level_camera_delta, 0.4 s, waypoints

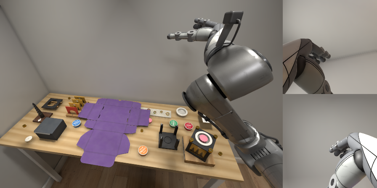R 135 100 435, -61 1 79, 79 -9 61, 104, tips 9 -10 133, 25 112 135, 7 113 135, -11 113 131. L -678 287 374, -76 27 59, -53 28 -81, 104, tips 9 10 133, 25 -112 135, 6 -113 135, -11 -113 131. Base. Head 15 39. Camera 1533, 0 64 77, 100 0 0

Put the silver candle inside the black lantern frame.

R500500500500500500500 L533646492462490424500t500500500i500500500r500500500
